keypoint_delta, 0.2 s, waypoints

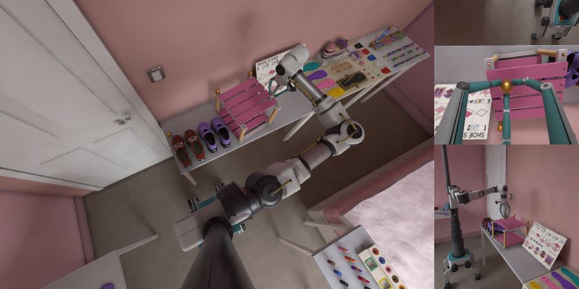R 318 832 624, -5 100 8, -100 -5 7, 25, tips 0 -19 198, 16 9 199, -16 9 198. Base. Camera 1168, 0 93 36, 100 1 0

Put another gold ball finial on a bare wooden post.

R559507502487498501516500499t500511497i485490494m514491495 B500500500
